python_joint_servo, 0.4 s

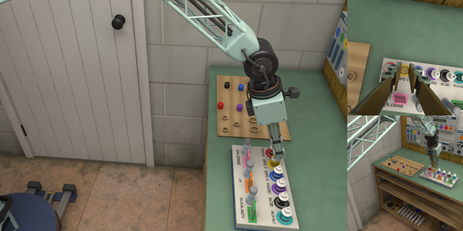R joints -4 64 66 -2 30 5, 1134 63 100, 34 0 -94, 1 -100 0, 21. Torso joints 221. Camera 887 -667 821, -9 76 -64, 99 11 0
arm.servo_j([-0.063, 1.123, 1.156, -0.037, 0.517, 0.082])
arm.gripper.move(0.021)
torso.move(0.221)

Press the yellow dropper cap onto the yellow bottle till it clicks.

arm.servo_j([-0.063, 1.143, 1.154, -0.039, 0.497, 0.084])
arm.gripper.move(0.000)
